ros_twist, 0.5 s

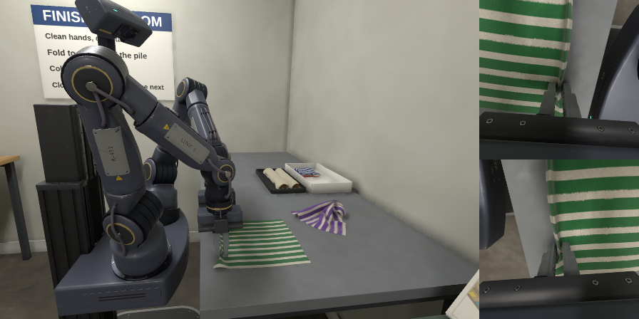R 275 -216 13, 4 0 -100, 100 0 4, 10. L 275 -80 13, 4 0 -100, -100 0 -4, 10. Base. Camera 228 -818 401, 15 96 -22, 99 -15 1

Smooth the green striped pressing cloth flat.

right_twist: {linear: {x: 0.011, y: 0.000, z: 0.000}, angular: {x: 0.00, y: -0.04, z: 0.00}}
right_gripper: {position: 0.000}
left_twist: {linear: {x: 0.012, y: 0.000, z: 0.000}, angular: {x: 0.00, y: -0.04, z: 0.00}}
left_gripper: {position: 0.000}
cmd_vel: {linear: {x: 0.000, y: 0.000}, angular: {z: 0.000}}
